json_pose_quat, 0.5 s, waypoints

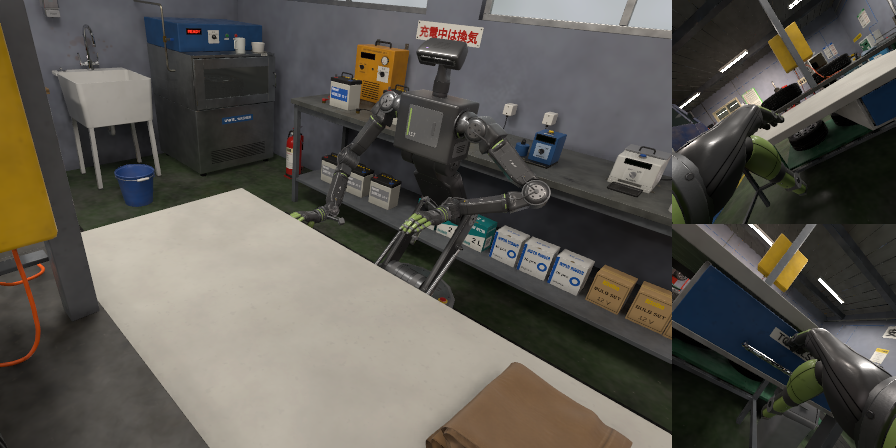R 599 -187 690, 79 3 -62, 62 2 79, 96, tips 15 -12 123, 21 106 124, 4 104 126, -13 107 121, -28 104 102. L 415 230 821, 71 -10 -69, -70 -2 -71, 96, tips 15 12 123, 21 -104 125, 4 -106 125, -12 -107 122, -28 -104 102. Base. Camera 1542 953 1549, -63 -61 -47, -72 69 8
{"right": {"position": [0.599, -0.187, 0.690], "rotation": [0.303, 0.625, 0.646, 0.316], "gripper": 0.096, "thumb": [0.015, -0.012, 0.123], "index": [0.021, 0.106, 0.124], "middle": [0.004, 0.104, 0.126], "ring": [-0.013, 0.107, 0.121], "little": [-0.028, 0.104, 0.102]}, "left": {"position": [0.415, 0.230, 0.821], "rotation": [0.237, -0.644, 0.657, -0.311], "gripper": 0.096, "thumb": [0.015, 0.012, 0.123], "index": [0.021, -0.104, 0.125], "middle": [0.004, -0.106, 0.125], "ring": [-0.012, -0.107, 0.122], "little": [-0.028, -0.104, 0.102]}, "base": [0.000, 0.000, 0.000]}

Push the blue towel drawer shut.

{"right": {"position": [0.601, -0.187, 0.689], "rotation": [0.299, 0.627, 0.649, 0.311], "index": [0.021, 0.107, 0.123], "middle": [0.005, 0.116, 0.124]}, "left": {"position": [0.417, 0.230, 0.820], "rotation": [0.236, -0.645, 0.657, -0.310], "thumb": [0.015, 0.013, 0.123], "index": [0.021, -0.106, 0.124], "ring": [-0.013, -0.107, 0.122], "little": [-0.029, -0.105, 0.102]}, "base": [0.001, 0.000, 0.001]}
